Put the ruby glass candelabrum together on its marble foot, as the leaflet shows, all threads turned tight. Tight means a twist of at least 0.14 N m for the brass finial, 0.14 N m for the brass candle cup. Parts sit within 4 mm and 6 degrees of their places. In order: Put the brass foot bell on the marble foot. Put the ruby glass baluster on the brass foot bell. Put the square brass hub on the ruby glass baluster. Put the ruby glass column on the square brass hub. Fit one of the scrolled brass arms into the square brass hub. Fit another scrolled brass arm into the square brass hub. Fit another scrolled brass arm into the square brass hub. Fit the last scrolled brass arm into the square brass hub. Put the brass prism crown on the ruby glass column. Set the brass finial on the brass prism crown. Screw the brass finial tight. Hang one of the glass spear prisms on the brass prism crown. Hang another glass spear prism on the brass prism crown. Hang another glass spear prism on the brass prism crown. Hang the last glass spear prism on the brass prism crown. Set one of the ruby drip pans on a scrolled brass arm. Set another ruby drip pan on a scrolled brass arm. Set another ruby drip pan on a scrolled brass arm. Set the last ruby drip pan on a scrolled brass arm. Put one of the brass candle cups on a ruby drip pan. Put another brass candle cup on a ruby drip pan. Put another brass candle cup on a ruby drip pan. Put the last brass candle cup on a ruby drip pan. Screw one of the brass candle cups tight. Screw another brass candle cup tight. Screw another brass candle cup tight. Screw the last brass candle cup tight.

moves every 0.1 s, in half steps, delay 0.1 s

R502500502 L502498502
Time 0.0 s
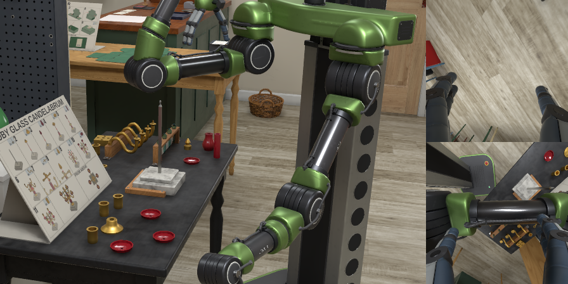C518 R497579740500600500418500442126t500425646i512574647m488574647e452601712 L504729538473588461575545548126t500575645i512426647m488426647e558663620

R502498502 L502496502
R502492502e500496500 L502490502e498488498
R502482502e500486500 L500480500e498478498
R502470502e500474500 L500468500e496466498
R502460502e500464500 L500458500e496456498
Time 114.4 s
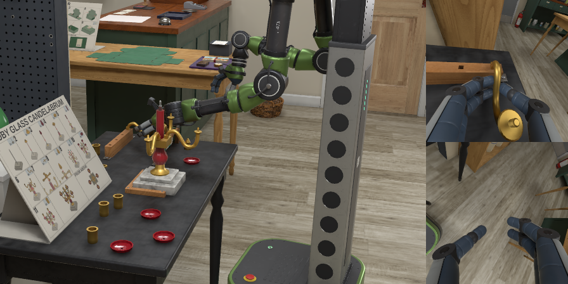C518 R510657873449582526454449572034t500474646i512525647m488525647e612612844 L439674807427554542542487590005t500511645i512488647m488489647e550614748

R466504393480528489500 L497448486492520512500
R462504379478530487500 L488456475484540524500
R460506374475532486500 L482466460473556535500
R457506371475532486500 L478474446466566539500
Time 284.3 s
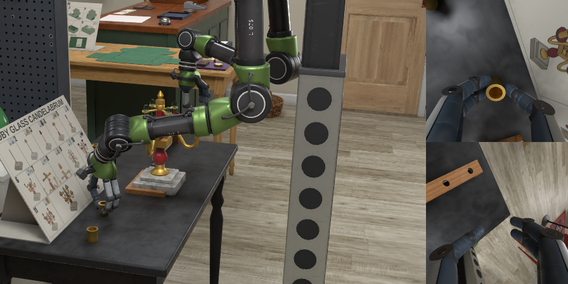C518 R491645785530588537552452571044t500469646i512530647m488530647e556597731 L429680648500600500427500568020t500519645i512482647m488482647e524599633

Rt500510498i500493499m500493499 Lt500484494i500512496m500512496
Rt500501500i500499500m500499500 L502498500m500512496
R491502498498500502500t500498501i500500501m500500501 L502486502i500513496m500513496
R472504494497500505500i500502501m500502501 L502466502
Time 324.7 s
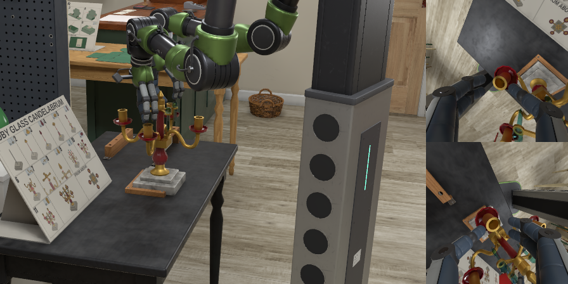C518 R469626731533589470573455448037t500472645i512527646m488526646e540569699 L457626674516592464468539586037t500528645i512473646m488473647e499574606

R499528498 L502528499
R502514499
R503504498
hold
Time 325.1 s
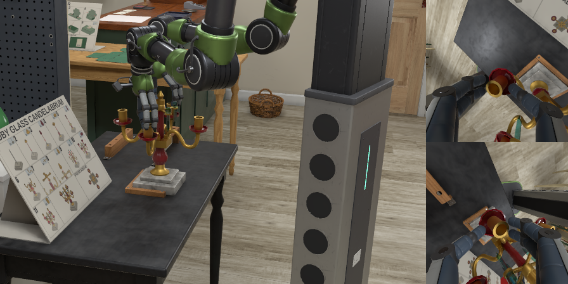C518 R469630731533589470573455448037t500472645i512527646m488526646e540568699 L457630674516592464468539586037t500528645i512473646m488473647e499574606

hold
hold
R502504499t500508500i500492500m500492500 L502504499t500492500i500508500m500509500
R502508499t500512500i500488500m500489500 L502508499t500489500i500512500m500512500
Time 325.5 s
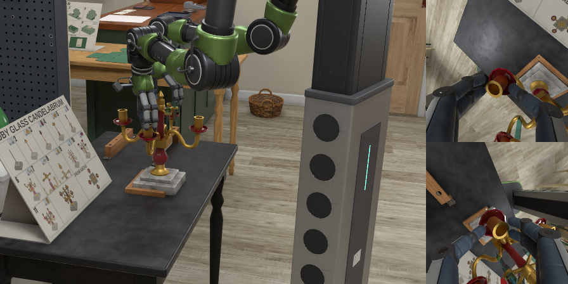C518 R469630731533589470573456448035t500473645i512526646m488525646e540569699 L457630674516592464468539586035t500527645i512474646m488475647e499574606

R503508501m500489500 L502508499t500489500i500512500m500511500
Rt500502499i500499499m500499499 Lt500497499i500502499m500503499
Rt500504497i500497498m500498498 Lt500495498i500504498m500504498
Rt500508496i500494497m500495497 Lt500492496i500507497m500508496
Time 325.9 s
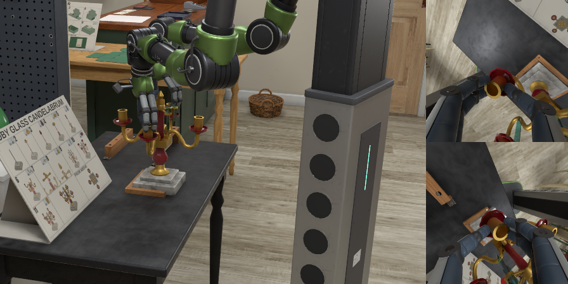C518 R469631731533589470573456448022t500480645i512520646m488520646e540568699 L457631674516592464467539586022t500520645i512480647m488481647e499574606

Rm500494498
R502500499500504500500t500508498i500492498m500493498 L502500499500506500500t500491497i500509497m500509497
R503498501501526497500 L503500498499528503500
R504498502499556496500m500492498 L506500498499556503500
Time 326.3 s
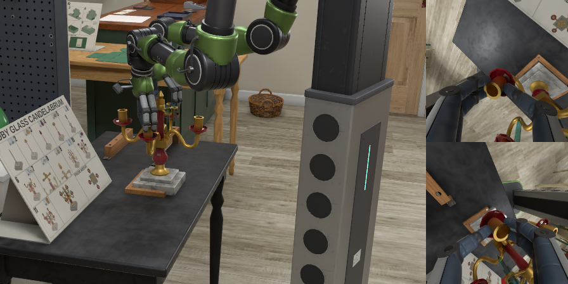C518 R469632731532589469571455446020t500482644i512519646m488519646e540569699 L457631675514592464471539587020t500519644i512481646m488482646e500574606

R507498503498592494500 L509500499501592504500i500508498
R509500503498620494500 L510498498501620504500
R511500502500636493500 L512498496499636506500
R513498501500644493500 L511498495499644506500
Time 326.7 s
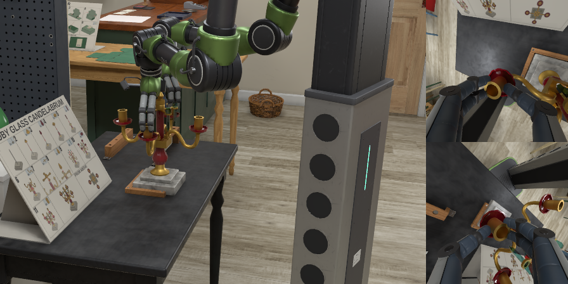C518 R470632732512588454527453416020t500482644i512519646m488519646e543569699 L457631674489592463524539589020t500519644i512481646m488482646e502574603

R512498499500646493500 L510500493499646506500
R509498496499646491500 L509500492501646504500
R508500494499646491500 L508500490501646504500
R507498493499646491500 L505500489501646504500
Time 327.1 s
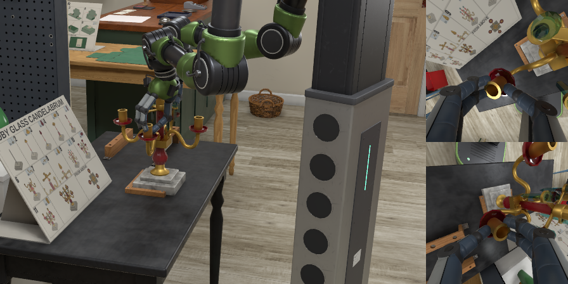C518 R471631732477588459454453424020t500482645i512519646m488519646e549572696 L458631674462591485581541543020t500519644i512481646m488482646e505575598

R508500490499646491500 L502500489499646506500
R505498489498644494500 L499500488500644507500
R504498488498644494500 L498500490500644507500t500493498i500507498m500506498
R502500489498646494500 L498500490500646507500t500492498m500507498
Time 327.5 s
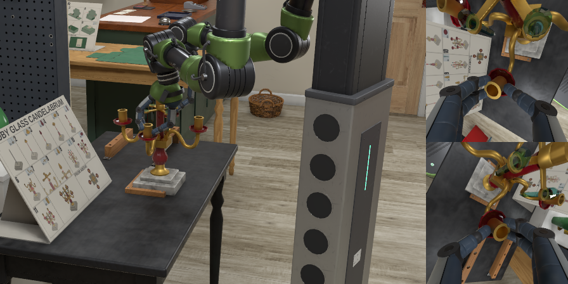C518 R471631731457590487412456484020t500482645i512519646m488519646e554573692 L458631673460590519585544470020t500519644i512481646m488482646e508575592

R499498488497646492500 L496500491499646506500
R499500491497646492500 L494500492499646506500
R496500491497646492500 L494500495497646507500t500491497i500508497
R495500493498646494500 L493500497500646507500
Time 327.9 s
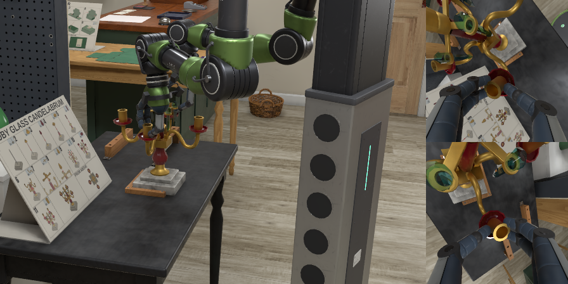C518 R470631730465591521427459555020t500482645i512519646m488519646e555574690 L457631672485589544534546418020t500519645i512481646m488482646e508575591

R494498495498646494500 L493498500500646507500
R495498496498646494500 L491498501500646507500
R493498497498646494500 L492498503500646507500
R493498500498646494500 L493500505501646509500
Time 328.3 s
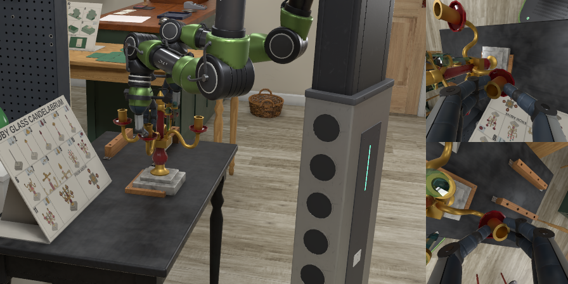C518 R470631729495592538490461592020t500481645i512519646m488518646e550573691 L456631672520588542461547421020t500519644i512481646m488482646e506575595

R494500502498646494500 L496498505501646509500
R493498505498646494500 L497498507501646509500
R495498506498646494500 L498498508500646507500
R496498508501646494500 L500498510500646507500
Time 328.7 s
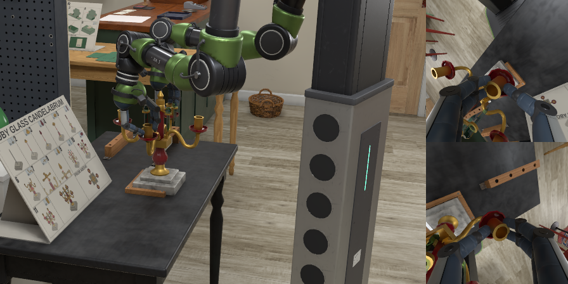C518 R469631730528592527560461570020t500481645i512518646m488518646e544570694 L456631673541590516413544477020t500519644i512481646m488482647e501575600

R497498509501646494500 L503498508500646507500
R500498510501642494500 L505498507502642506500
R501498509499626496500 L505498507502626506500
R502498506499602496500 L505498504501604504500
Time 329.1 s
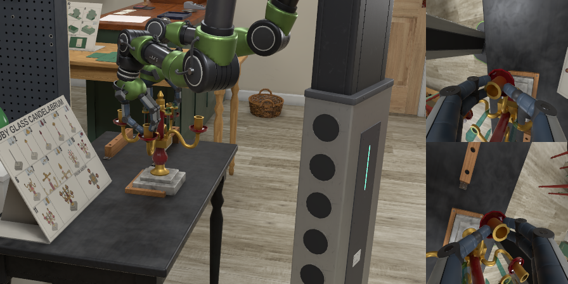C518 R469632731542591497591458506020t500481645i512518646m488518646e540569697 L456631674537591482422541547020t500519644i512481646m488482647e499574605

R501498504501566497500 L506498501502566503500
L504498499501534502500
R502498499502512499500
hold
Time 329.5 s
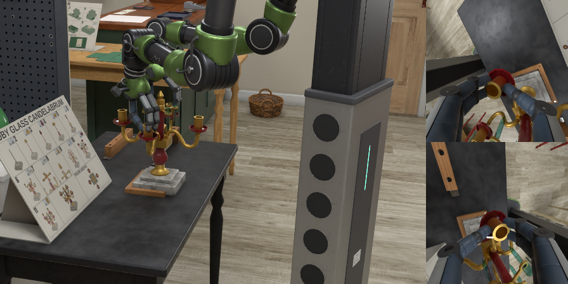C518 R469631731540590484588457480020t500481645i512518646m488518646e539568698 L456631674529592473438540568020t500519644i512482646m488482647e499574605

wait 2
Rt500504499i500497499m500497499 Lt500496499i500504499m500504499
R502498499500498500500t500499500i500499500m500499500 L501498497500498500500t500501500i500501500m500501500
R503494498501474502500t500498500i500502500m500502500 L499494496499474498500t500501500i500498500m500498500
R502490496501442502500t500497500i500503500m500503500 L498490494501442497500t500502500i500497500m500497500
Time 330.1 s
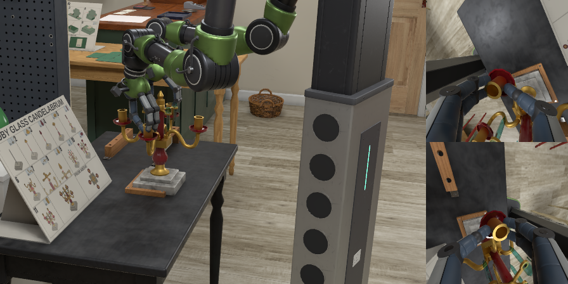C518 R469631731541590485588457480022t500480645i512519646m488519646e539568698 L456631674529592473438540568022t500521645i512481646m488482647e499574605

R502490492501404504500t500497500i500504500m500504500 L497490492499404496500t500503500i500496500m500496500
R502492489501376504500t500495500i500506500m500506500 L498494490501378494500t500506500i500494500m500493500
R505496487500360507500t500495500 L499498488500362493500
R506496488500354507500i500504500 L501498487499354496500
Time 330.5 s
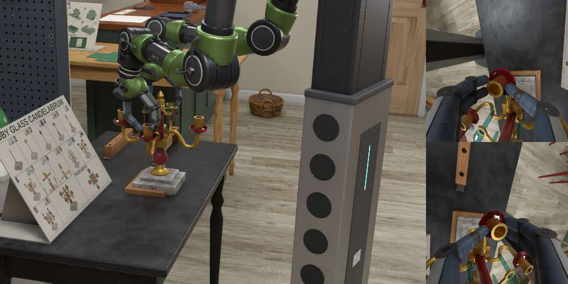C518 R469630730541591508587459528031t500476645i512524646m488524646e541570695 L456630674541591492413542527031t500525645i512476646m488477647e500574602

R508498490500352507500 L502498489498352494500i500498500
R508498494500352507500 L505498489498352494500
R511500495500352507500 L504500492498352494500
R510500498500352507500 L507500493498352494500
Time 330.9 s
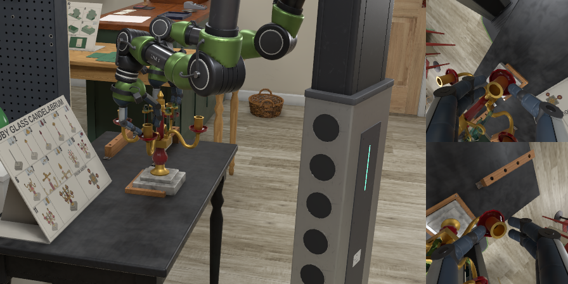C518 R470630730518592535538461584036t500473645i512526646m488526646e548572692 L457630672537589527424545454036t500527645i512474646m488474647e504575597

R510500498500352507500 L508500494498352494500
R510500500500352507500 L511500495498352494500
R510498500500352507500 L512500496498352494500
R509498503500352507500 L510498500501352494500
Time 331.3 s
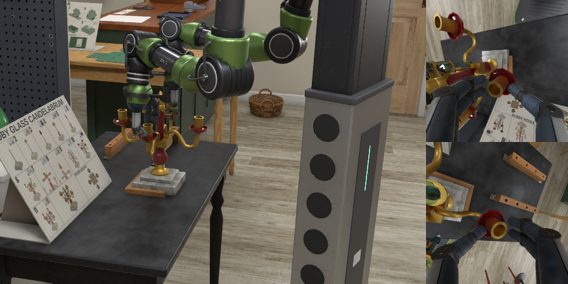C518 R470630730482592535464461585036t500473645i512526646m488526646e554573690 L457630672507589546486547413037t500527645i512474646m488473647e508575592

R508500504502352506500 L510498500500352493500
R507500507502352506500 L508498502500352493500
R506500508502352506500 L508498504500352493500
R504500509502352506500 L508500504500352493500
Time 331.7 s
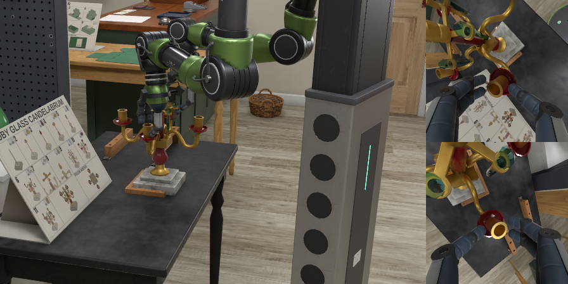C518 R471630731458590509415457530036t500473645i512526646m488526646e555574691 L458630673473589537557546432037t500527645i512474646m488473647e508575591

R501500509502352506500 L506500505500352493500
R500500507502350506500 L505500507500352493500
R497498507502350506500 L503498508500352493500
R496498505502354506500 L501498509502356492500
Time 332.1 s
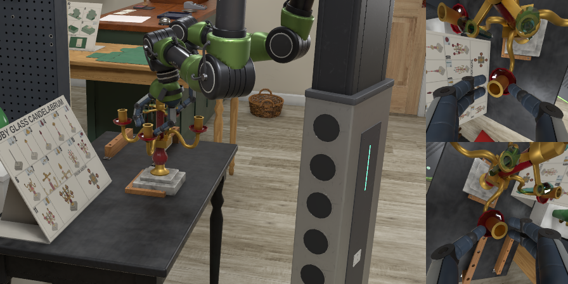C518 R471630731462589473423454457036t500473645i512526646m488526646e551572694 L458630673457590505590543498037t500527645i512474646m488473647e506575595

R495498503503372505500 L502498506503372493500
R497498502503396505500 L501498504501396494500
R500498500503434505500 L501498502501434497500
R502498499502466503500 L502498499502466499500
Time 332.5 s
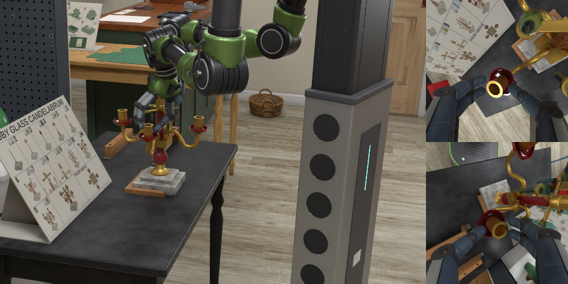C518 R470630732486588455471453417036t500473645i512526646m488526646e547571697 L458630674467592477571540557037t500527645i512474646m488473647e504575600

R503498498501488502500
hold
R501498497 L501498497500500500500
hold
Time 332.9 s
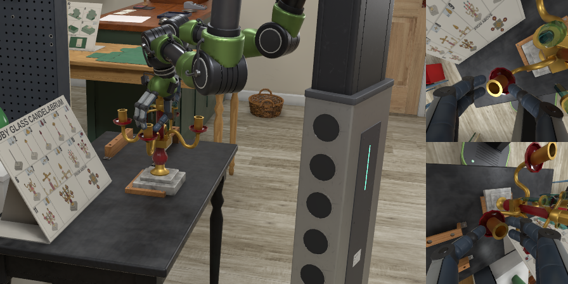C518 R470630732490588454480453414036t500473645i512526646m488526646e547571697 L458630674469592475566540564037t500527645i512474646m488473647e504575600

hold
hold
R501504497t500503500i500496500m500497500 L502506499t500497500i500504500m500505499
R502508496t500511500i500488500m500489500 L502512499t500489500i500512500m500513499
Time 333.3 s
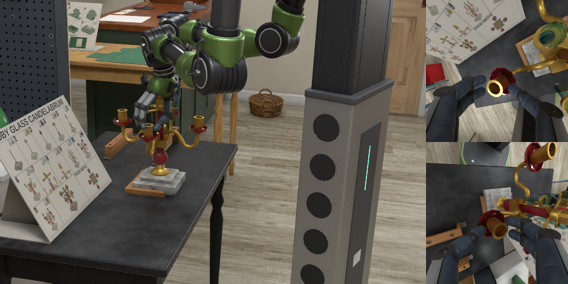C518 R470630732490588454479453414036t500473645i512526646m488526646e546571697 L458630674469592475566540564037t500527645i512474646m488474647e504575600

R502508496 Lm500512500
Rt500501500i500499500m500499500 Lt500499500i500501500m500501500
R502502499t500503499i500498499m500498499 Lt500498499i500502499m500501499
Rt500508497i500495498m500495498 Lt500494497i500505497m500505497
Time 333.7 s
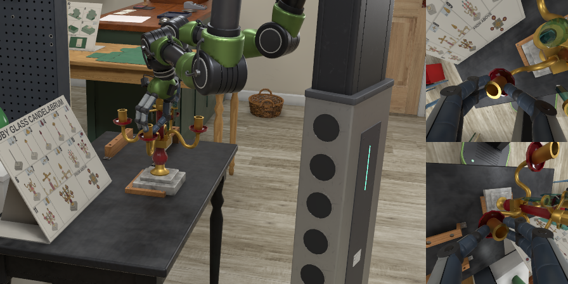C518 R470631732490588454479453414024t500479645i512519647m488520647e547571697 L458631674469592475566540564024t500521645i512480647m488481647e504575600

Rt500510496i500493497m500493497 Lt500491497i500508497m500507497
R502498499500504500500t500510497i500492498m500492498 L501500497500504500500
R503498498499528498500m500492498 L502500496501528502500t500492498i500508498m500507498
R505498497499558498500t500508498i500492498 L504500495499556503500
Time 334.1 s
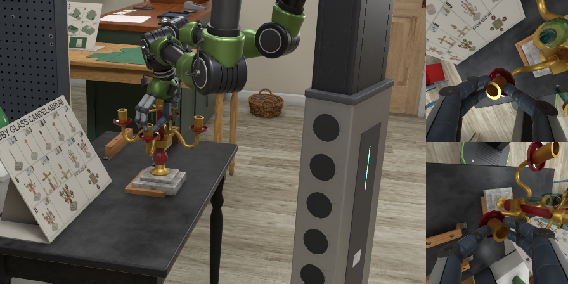C518 R470632732489588454478453414020t500482644i512519646m488519646e547571697 L458632674469592475567540563021t500519644i512481646m488482646e504575600

R508498494499594496500 L504500492499594506500
R509498492498622494500 L505498489499622506500
R508498490497638492500 L504500488500638507500
R506498488497646492500 L501500487499646506500
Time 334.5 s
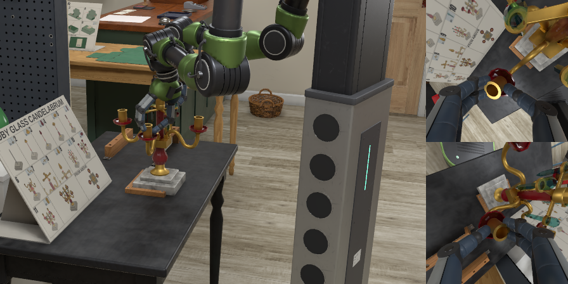C518 R471632731469589465437454438020t500481645i512518646m488519646e551572694 L458632674458591495588542521021t500519644i512481646m488482646e506575595

R505498489499648491500 L499500488499648506500
R504498488499648491500 L498500490499648506500
R500500490499648491500 L498500490499648506500
R499500488498648494500 L494500492500648507500
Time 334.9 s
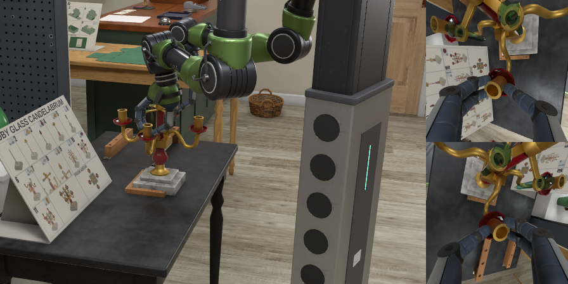C518 R471631730457590498410457507020t500481645i512518646m488519646e555573691 L458632673466589529573545449021t500519644i512481646m488482646e508575591

R499500491498648494500 L493498493500648507500
R497498492498648494500 L492498496500648507500
R495498493497650492500 L493498497500648507500
R494498495497650492500 L493498500498648508500
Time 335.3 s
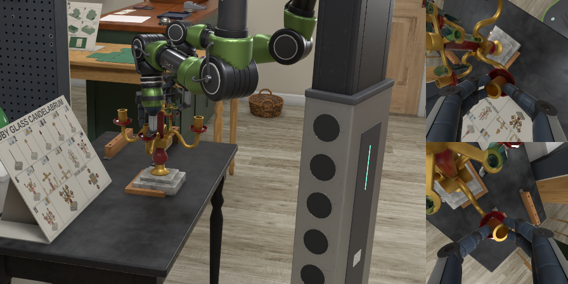C518 R470631730473592529444460572020t500481645i512518646m488518646e554573690 L457632672496588547509547412021t500519644i512481646m488482646e508575592

R492498496498650494500 L494500502498648508500
R492498498498648494500 L494500502498648508500
R493498500498648494500 L493498505500648507500
R492498503498648494500 L497498507500648507500
